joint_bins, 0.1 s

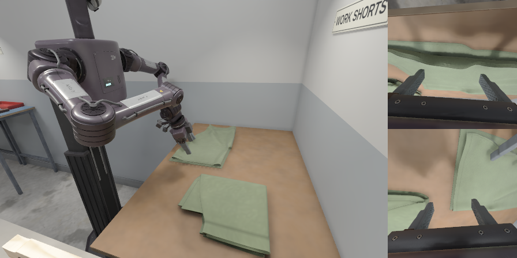R joints 62 33 -76 105 -72 -31 149, 467 -24 135, 27 25 -93, -6 97 24, 75. L joints 56 66 -113 120 8 -41 79, 420 178 44, 62 -20 -76, 31 95 0, 110. Torso joints 829. Base. Camera 624 -735 538, -17 90 -40, 99 17 -4

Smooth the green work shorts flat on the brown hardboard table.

129 130 128 129 128 127 125 173 123 129 123 128 149 133 114 255 128 128 128 128
